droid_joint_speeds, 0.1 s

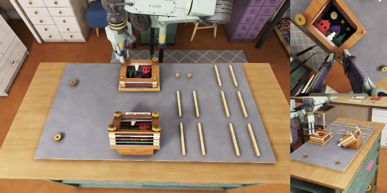R joints -45 112 54 136 49 97 -132, 440 -144 970, 1 0 -100, 51 -86 0, 23. Torso joints 577. Base. Camera 997 -160 1508, -52 10 -85, 22 98 -2

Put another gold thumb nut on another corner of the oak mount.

[0.00, -0.01, 0.04, 0.04, 0.04, -0.03, -0.01, 0.85, 0.000, 0.000, 0.000, 0.00]
